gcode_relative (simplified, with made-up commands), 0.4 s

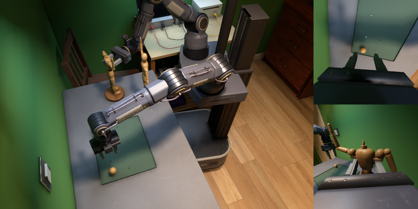R 586 1 247, 74 67 2, 67 -74 -1, 47. L 612 477 148, -1 0 -100, -95 -32 1, 50. Base. Camera 482 1011 1088, -10 -63 -77, -99 16 -1

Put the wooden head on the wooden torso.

T1 G91 G1 X0.0 Y0.0 Z0.0 A0.0 B0.0 C0.0 S36.9
T2 G91 G1 X0.8 Y25.0 Z-61.5
